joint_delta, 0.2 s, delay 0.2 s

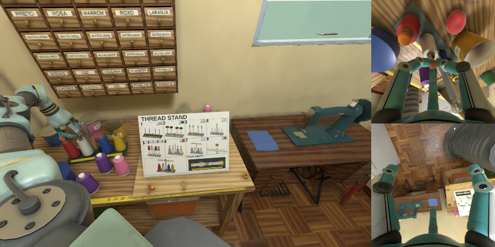R joints 154 56 -113 103 -110 149 76, 336 -337 1405, 0 0 -100, 0 100 0, 142, tips 0 -82 147, 71 41 147, -71 41 147. L joints 75 88 -104 32 -78 88 -52, 241 805 1005, 19 -10 -98, 80 59 10, 11, tips 0 13 145, 11 -7 145, -13 -7 145. Torso joints 492. Base. Camera 94 49 1537, 63 43 -65, 57 -82 0

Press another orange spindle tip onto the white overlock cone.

R499499500500500500500500m500500500 L500494500490497505496489t499483490i478511485m526514481
